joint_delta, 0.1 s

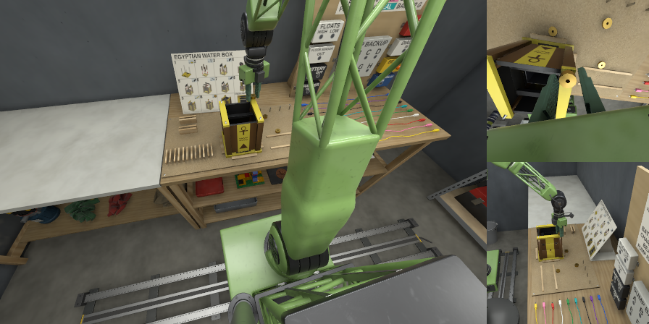R joints 2 14 122 0 45 -23, 623 -22 192, 0 0 -100, 34 -94 0, 35. Torso joints 546. Camera 11 176 599, 57 -15 -81, -25 -97 0

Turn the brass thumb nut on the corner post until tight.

R498500499494501304500
